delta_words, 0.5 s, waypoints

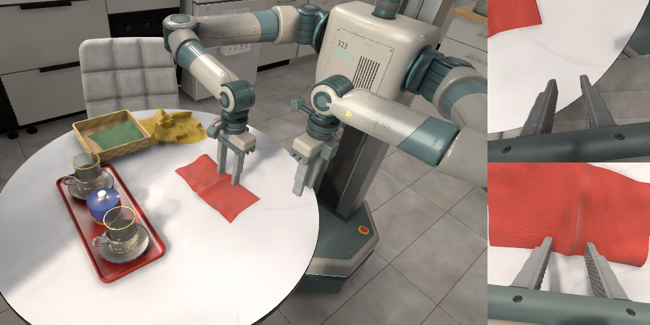R 25 661 719, -1 100 -1, -69 0 72, 50. L 212 572 601, 0 100 0, 72 0 69, 35. Camera 1409, 7 64 76, 99 -11 0

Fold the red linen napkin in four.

R down 4 tipaway 0 close 13 L right 0 tipaway 0
